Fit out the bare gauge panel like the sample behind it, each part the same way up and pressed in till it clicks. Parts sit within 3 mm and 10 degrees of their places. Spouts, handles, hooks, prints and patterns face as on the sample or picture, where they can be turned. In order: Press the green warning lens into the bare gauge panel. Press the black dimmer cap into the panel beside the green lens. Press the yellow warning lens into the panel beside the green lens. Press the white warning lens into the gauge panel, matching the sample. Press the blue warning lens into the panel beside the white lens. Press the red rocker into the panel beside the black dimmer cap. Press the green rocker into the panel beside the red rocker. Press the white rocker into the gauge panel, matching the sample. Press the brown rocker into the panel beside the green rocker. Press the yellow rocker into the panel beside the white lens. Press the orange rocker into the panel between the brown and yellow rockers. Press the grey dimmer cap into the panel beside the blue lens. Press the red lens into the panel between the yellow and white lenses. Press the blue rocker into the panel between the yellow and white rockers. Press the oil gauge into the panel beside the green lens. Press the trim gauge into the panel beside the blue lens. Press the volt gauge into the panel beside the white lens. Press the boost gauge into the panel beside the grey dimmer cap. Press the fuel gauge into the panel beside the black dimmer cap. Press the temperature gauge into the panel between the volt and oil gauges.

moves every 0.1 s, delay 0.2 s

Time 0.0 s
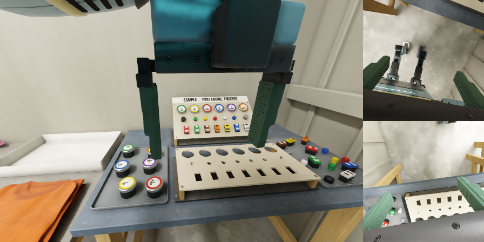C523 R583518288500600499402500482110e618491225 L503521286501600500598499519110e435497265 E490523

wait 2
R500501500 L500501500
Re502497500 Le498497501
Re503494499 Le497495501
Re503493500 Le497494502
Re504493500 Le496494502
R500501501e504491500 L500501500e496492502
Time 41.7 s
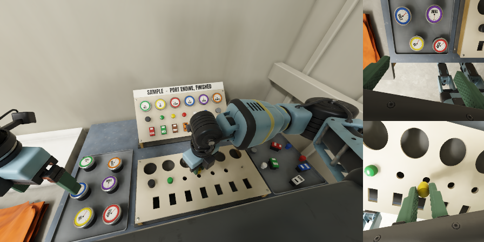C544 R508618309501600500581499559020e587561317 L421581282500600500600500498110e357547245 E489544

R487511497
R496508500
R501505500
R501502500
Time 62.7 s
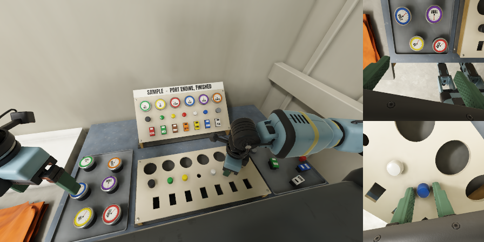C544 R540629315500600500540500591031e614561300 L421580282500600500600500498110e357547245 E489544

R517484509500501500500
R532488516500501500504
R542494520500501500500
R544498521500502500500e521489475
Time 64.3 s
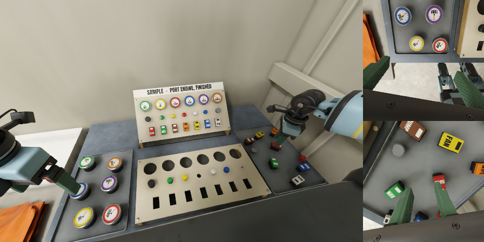C544 R604623346500600499549501587035e633552277 L421581282500600500600500498110e357547245 E489544

R507517503
R502511501e498499504
R500506500
hold
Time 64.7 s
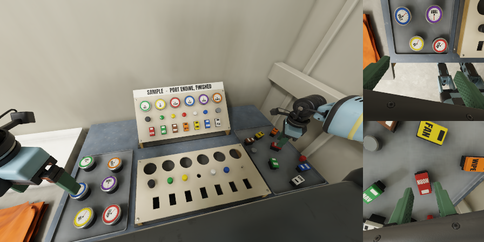C544 R610630349500600500551500586035e632554279 L421581282500600500600500498110e357547245 E489544

hold
hold
R500504500
R500509500
R500511500
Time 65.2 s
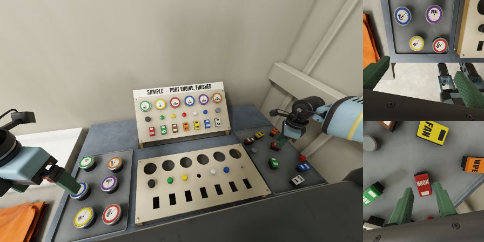C544 R610631350500600500551500586035e631554279 L421581282500600500600500498110e357547245 E489544

R500509500500501500473
R500505500
hold
hold
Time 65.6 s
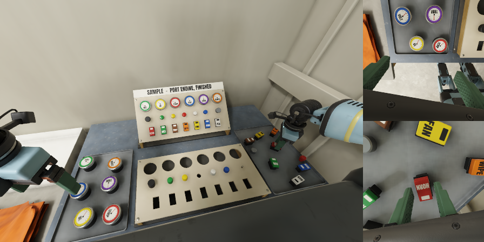C544 R610635350500600500551500586031e631555280 L421581282500600500600500498110e357547245 E489544

R500498500
R500489500
R499477500500499500500
R495464498500495500500
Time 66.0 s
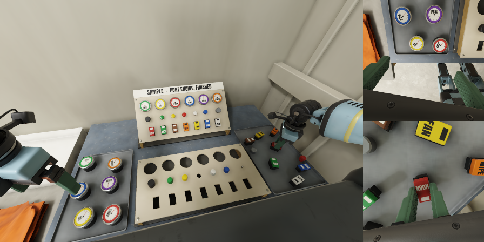C544 R610635349501600500552500586022e631555280 L421581282500600500600500498110e357547245 E489544

R488458495499489500500
R475466489499483500500
R461478483500480500500
R453489479500478500500
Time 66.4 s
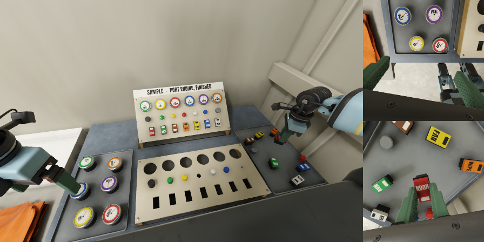C544 R606619348500600500541500591022e632552277 L421581282500600500600500498110e357547245 E489544

R450496477499478501500
R450500477499478501500
R451501478500478501500
R450501478500478500500e491499517
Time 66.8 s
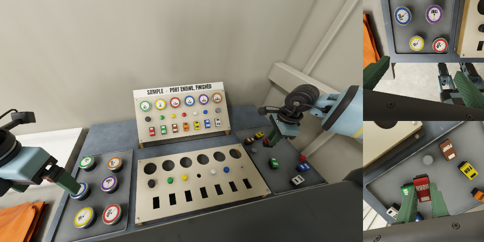C544 R586615338500600500509500600022e632551278 L421581282500600500600500498110e357547245 E489544

R450500477499478500500e488499521
R450499478499478500500
R451500477500478500500
R451500477500478501500
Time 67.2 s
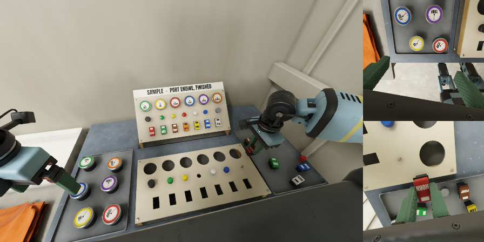C544 R564615329500600500475500597022e628551285 L421581282500600500600500498110e357547245 E489544

R451500478500478501500
R450500478500478500500
R450500477499478500500e463504533
R450500477499478500500e459503532
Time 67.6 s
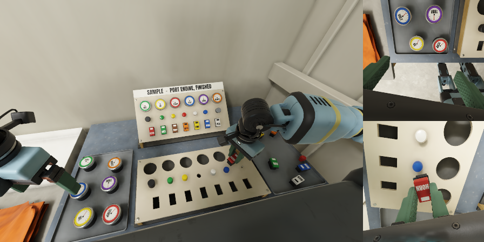C544 R543615319500600501444500583022e618554297 L421581282500600500600500498110e357547245 E489544

R451500477500478501500e455504530
R451501477500478501500e451505528
R451500477500478500500
R451499478500478500500
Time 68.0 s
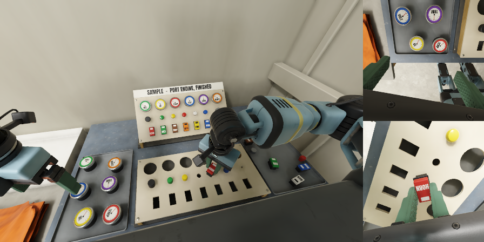C544 R521615308500600500420500560022e600556311 L421581282500600500600500498110e357547245 E489544

R451500477500478500500
R450500477500478501500
R451500478500478501500
R453501478500478500500
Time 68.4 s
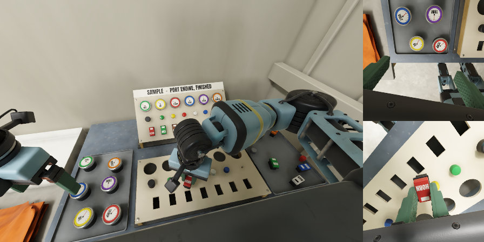C544 R499615298500600500404500529022e576558321 L421581282500600500600500498110e357547245 E489544

R456503479500478500500
R465508484500480501500
R476511489500483501500
R489511495500488500500
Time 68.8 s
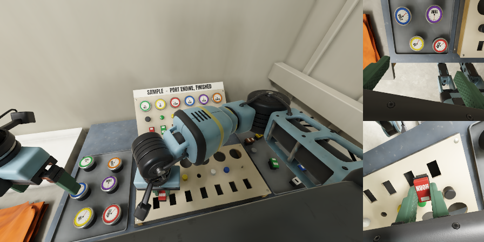C544 R479616289500600500400500496022e551559322 L421581282500600500600500498110e357547245 E489544

R497508499500493500500
R500505500
hold
R500500500500500500500
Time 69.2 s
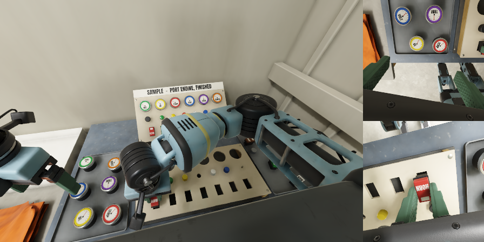C544 R474620287500600500402500480022e543561321 L421581282500600500600500498110e357547245 E489544

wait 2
R501502500500501500500
R501505500
R500507500500501500500
R499507500
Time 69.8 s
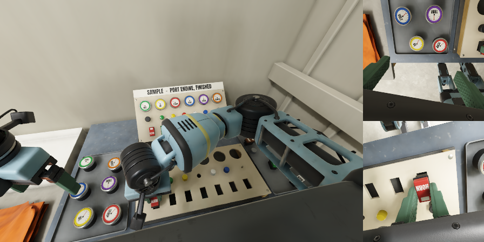C544 R475621287500600500402500481022e544562321 L421581282500600500600500498110e357547245 E489544

R500510500
R500514500
R500517500
R500515500
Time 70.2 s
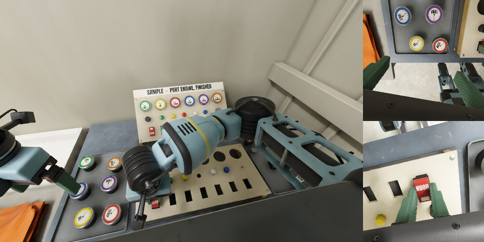C544 R475624287500600500402500482022e544564320 L421581282500600500600500498110e357547245 E489544

R500512500
hold
hold
hold
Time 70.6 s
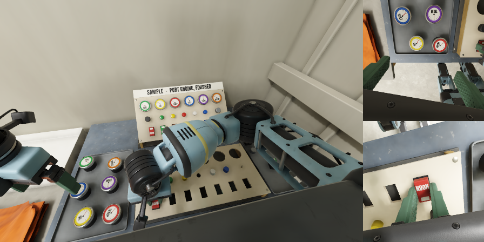C544 R474628288500600500402500482022e543565320 L421581282500600500600500498110e356547245 E489544

R500505500
R500500500
R500498500
hold
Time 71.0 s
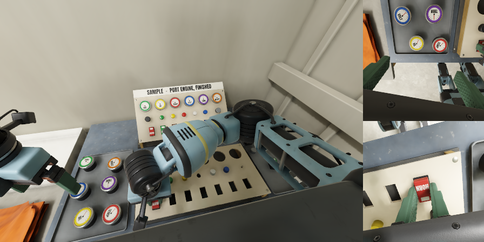C544 R474628287500600500402500482022e543565320 L421581282500600500600500498110e356548245 E489544

hold
hold
R500500500
hold
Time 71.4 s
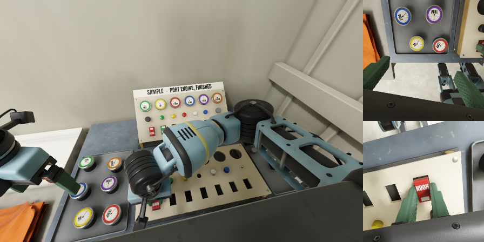C544 R475628287500600500402500482022e544565320 L421580281500600500600500498110e357547245 E489544

hold
hold
R500500500500500500511
hold
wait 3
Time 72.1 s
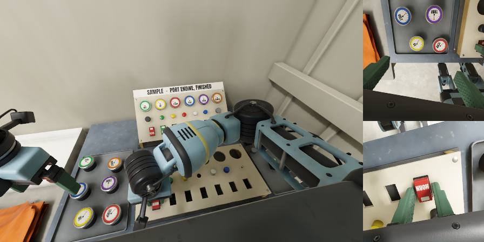C544 R474628287500600500402500482032e544565320 L421580282500600500600500498110e357547245 E489544

R503493501
R507484502500501500503
R520484507500502500500
R535490511500503500500
R545495514499503500500
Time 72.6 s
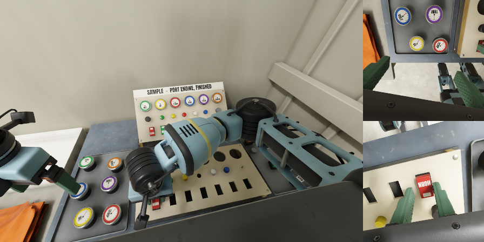C544 R476624287500600500402500482034e545563321 L421581282500600500600500498110e357547245 E489544

R548499516499503500500
R549500518500503499500
R548500519500503499500
R546500523500503500500
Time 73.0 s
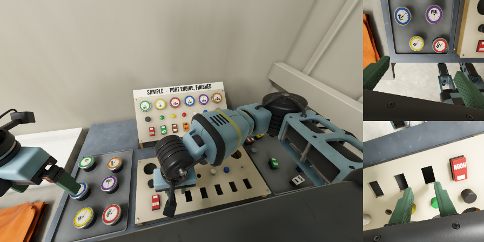C544 R494621293499600500401499487036e565561322 L421581282500600500600500498110e356547244 E489544

R544501528500503500500
R544501529500503499500
R546500526500503499500
R547500522500503499500
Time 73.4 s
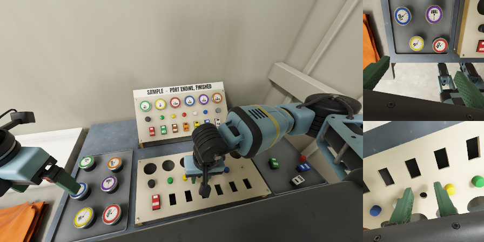C544 R514621303499600500400499491036e590558316 L421581282500600500600500498110e357547245 E489544

R549500519500503500500
R550500516500504500500e542491467
R551500512501504499500e538491465
R551500507501503499500e536493461
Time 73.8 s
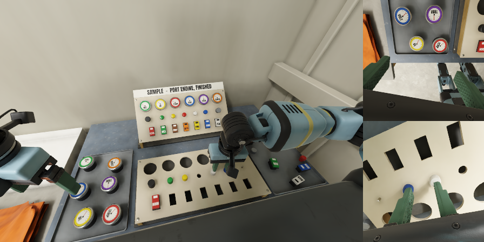C544 R535621314500600499400500496036e611555304 L421581282500600500600500498110e357547244 E489544

R552500504500503500500
R552500504500503500500
R552500506500503499500
R551500510500503499500
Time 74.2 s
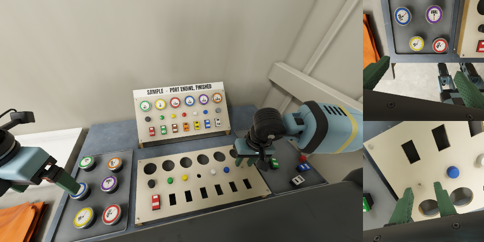C544 R557621317500600500400500501036e627552287 L421580282500600500600500498110e357547244 E489544

R550501513500503500500
R548505515500503500500
R546509515500503499500
R536515512500503499500
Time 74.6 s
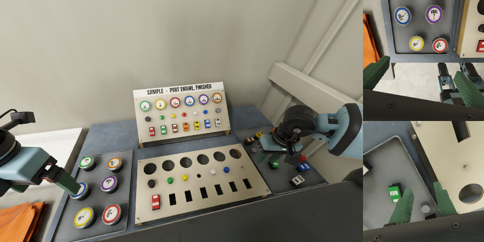C544 R580621321499600500400499506036e636550271 L421581281500600500600500498110e357547245 E489544

R523520507
R510518503500502499500
R503512501
R500507500
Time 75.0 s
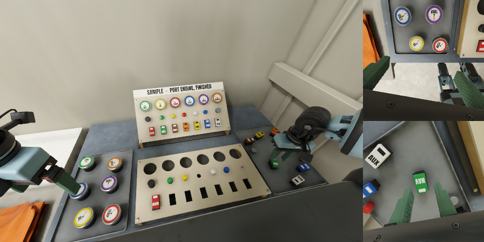C544 R596628326500600500400500509036e637550266 L421581281500600500600500498110e357547245 E489544

hold
hold
hold
R500504500500501500500
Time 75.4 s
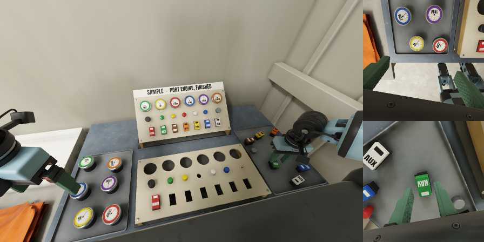C544 R596631326500600500401501511036e637551267 L421580282500600500600500498110e357547245 E489544

R500509500500502500500
R500511500
R500509501
R500505500
hold
